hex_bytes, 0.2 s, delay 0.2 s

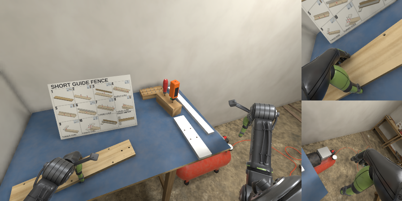R 463 544 457, 1 100 1, 68 -1 73, 84, tips 15 -3 124, 21 94 127, 4 96 125, -12 97 122, -27 96 107. L -311 633 300, 1 100 0, 44 -1 -90, 89, tips 15 3 125, 20 -102 125, 3 -101 125, -13 -101 121, -27 -95 107. Base. Camera 1450, 0 63 78, 100 0 0

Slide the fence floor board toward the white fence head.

7FD80480380080080021480080080080080080080080080080080080080080080095786C7F17FC7FD83F393800800800800800800800800800800800800800800800800800800
